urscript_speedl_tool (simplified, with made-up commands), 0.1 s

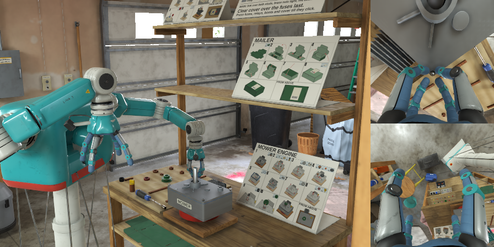R -220 307 981, 1 100 1, 32 -1 95, 126, tips 0 -73 123, 72 0 123, 0 72 123, -72 0 123. L 38 590 1637, 0 100 0, -72 0 -70, 20, tips 0 17 123, 17 0 123, 0 -16 123, -17 0 123. Base. Camera 751, 0 21 98, 100 2 0

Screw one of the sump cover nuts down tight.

right: speedl(in_tool([0.000, 0.000, 0.000, 0.00, 0.00, 0.00]), a=5)
right: rq_move(0)
right: set_thumb([0.000, 0.000, 0.000])
right: set_index([0.000, 0.000, 0.000])
right: set_middle([0.000, 0.000, 0.000])
right: set_ring([0.000, 0.000, 0.000])
left: speedl(in_tool([0.000, 0.000, 0.000, 0.00, 0.00, -2.07]), a=5)
left: rq_move(215)
left: set_thumb([0.000, 0.000, 0.000])
left: set_index([0.000, 0.000, 0.000])
left: set_middle([0.000, 0.000, 0.000])
left: set_ring([0.000, 0.000, 0.000])
set_base([0.000, 0.000, 0.00])
